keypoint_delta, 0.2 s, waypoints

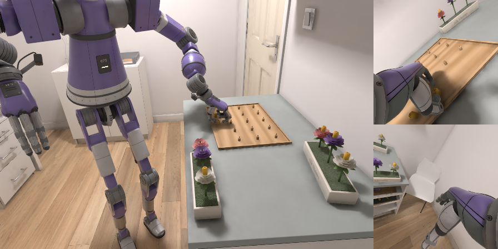R -377 269 485, 0 100 0, 61 0 -79, 96, tips 15 -12 123, 21 106 124, 4 106 125, -13 107 122. L 122 529 990, 1 100 0, -98 1 18, 15, tips 17 -26 106, 18 -68 107, 6 -44 74, -10 -40 66. Base. Camera 542, -3 47 88, 100 6 0

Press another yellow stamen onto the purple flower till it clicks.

R500500500 L500501500504500499495500501t500501500i500499501m500500500r500500500 B500500500
